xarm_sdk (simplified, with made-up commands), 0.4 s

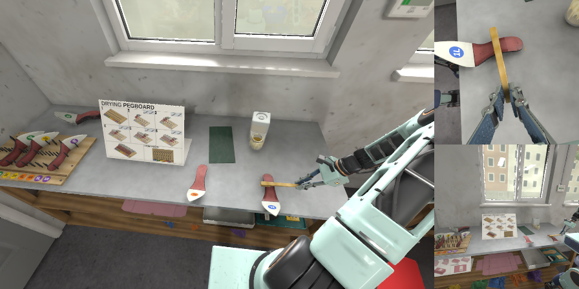R 419 -187 51, 6 48 -88, 100 3 9, 13. Base. Head 6 49. Camera -2 143 762, 66 7 -75, 10 -99 0
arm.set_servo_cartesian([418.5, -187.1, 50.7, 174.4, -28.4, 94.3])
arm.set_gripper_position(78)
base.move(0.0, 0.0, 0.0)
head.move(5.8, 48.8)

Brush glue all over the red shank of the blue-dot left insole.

arm.set_servo_cartesian([419.4, -234.3, 50.5, 174.3, -27.7, 94.3])
arm.set_gripper_position(57)
base.move(0.0, 0.1, 0.0)
head.move(5.6, 48.7)
